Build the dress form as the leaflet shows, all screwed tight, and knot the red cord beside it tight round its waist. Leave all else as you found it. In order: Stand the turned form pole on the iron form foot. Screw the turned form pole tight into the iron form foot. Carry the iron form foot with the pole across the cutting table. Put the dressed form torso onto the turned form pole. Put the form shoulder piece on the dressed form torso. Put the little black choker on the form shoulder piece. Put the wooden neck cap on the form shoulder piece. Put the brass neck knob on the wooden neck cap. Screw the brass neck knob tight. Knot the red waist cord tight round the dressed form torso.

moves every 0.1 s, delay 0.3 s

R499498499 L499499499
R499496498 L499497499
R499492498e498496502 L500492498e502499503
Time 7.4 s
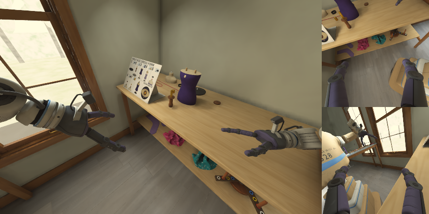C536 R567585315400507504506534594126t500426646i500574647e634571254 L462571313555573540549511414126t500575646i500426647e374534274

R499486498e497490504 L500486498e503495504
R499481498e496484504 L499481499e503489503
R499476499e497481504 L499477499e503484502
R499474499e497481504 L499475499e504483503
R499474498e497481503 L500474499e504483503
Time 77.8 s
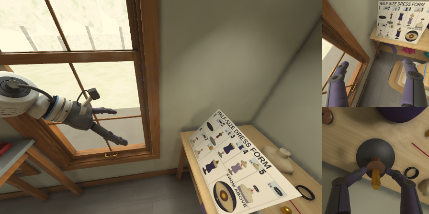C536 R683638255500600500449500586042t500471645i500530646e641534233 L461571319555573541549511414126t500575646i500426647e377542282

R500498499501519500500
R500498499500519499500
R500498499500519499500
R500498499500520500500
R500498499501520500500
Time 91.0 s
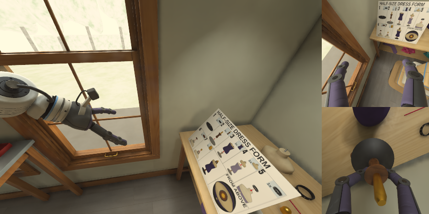C536 R682615228500600500535500594021t500480643i500518646e632517213 L461571319555573541549511414126t500575646i500426647e376543282

B489511500
B483517500
B477522500
B472527499
B466533499
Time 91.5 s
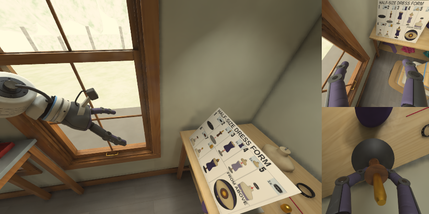C536 R681616228500600500535500594021t500480643i500518646e632517213 L460571318555573540549511414126t500575646i500426647e375543281

B463536500
B459540500
B457542499
B455544499
B453545499
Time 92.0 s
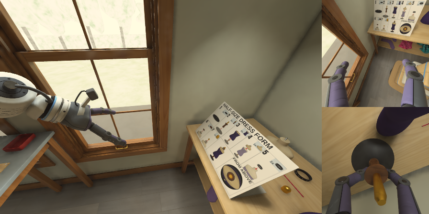C536 R681615228500600500535500594021t500480643i500518646e634517215 L460571318555573541549511414126t500575646i500426647e377543283

B453546499
B454545500
B456543500
B458541499
B461538499
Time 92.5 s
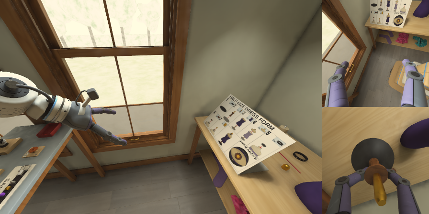C536 R682616228500600500535500594021t500480643i500518646e635517216 L461571319555573541549511414126t500575646i500426647e378543284

B465534500
B469530500
B475525500
B481519500
B486513500
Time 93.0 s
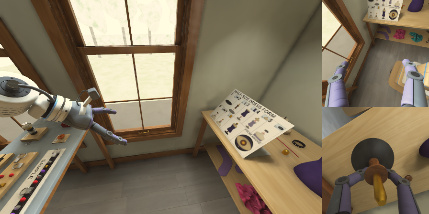C536 R682615229500600500535500594021t500480643i500518646e634517216 L461571319555573541549511414126t500575646i500426647e378543284

B492508500
hold
hold
hold
hold
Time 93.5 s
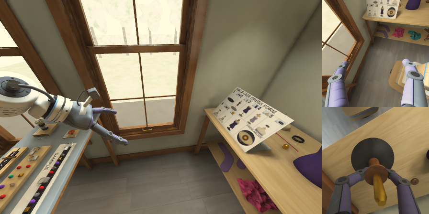C536 R682616229500600500535500594021t500480643i500518646e633518215 L461571319555573541549511414126t500575646i500426647e377543283

hold
hold
hold
hold
R499494505
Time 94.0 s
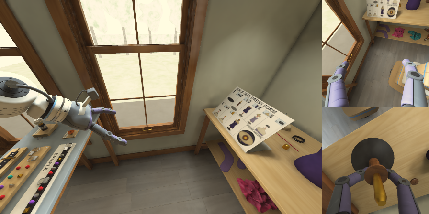C536 R682615228500600500535500594021t500480643i500518646e632517213 L461571319555573541549511414126t500575646i500426647e376543282

R499498511500499500500
R500503521500498500500
R501508528500498500500
R502513534500498499500
R502515536500498499500
R500517533
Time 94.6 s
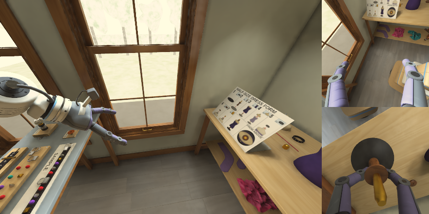C536 R682618234500600500534500594021t500480643i500518646e634520217 L461571319555573541549511414126t500575646i500426647e376543282

R499518526500499500500
R499517517
R499513509500498499500
R498507502
R498500499
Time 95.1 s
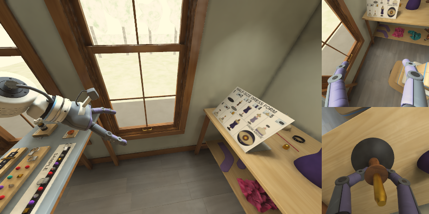C536 R683632252499600500531500595021t500480643i500518646e640532228 L461571318555573541549511414126t500575646i500426647e375543281

R498495498
R497492498
hold
hold
hold
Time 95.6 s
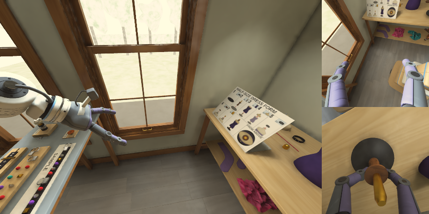C536 R684640255500600500529500596021t500480643i500518646e641538231 L460571318555573541549511414126t500575646i500426647e375543281

hold
R498492498
R497495497
R497496496
R498496497
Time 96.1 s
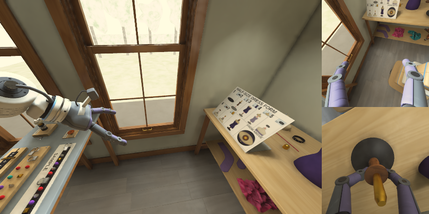C536 R684639255500600500529500596021t500480643i500518646e641538231 L461571318555573541549511414126t500575646i500426647e375543281

R498496498
R498497498
R498498498
R498499499
R498499499
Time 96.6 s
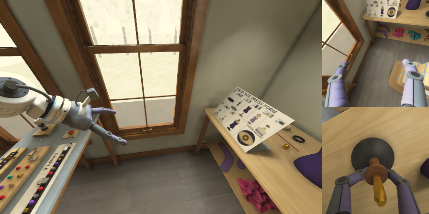C536 R684642255500600500529500596021t500480643i500518646e641539232 L461571318555573541549511414126t500575646i500426647e376543281

hold
hold
Rt500527487i500457472
R499492499500500500500
hold
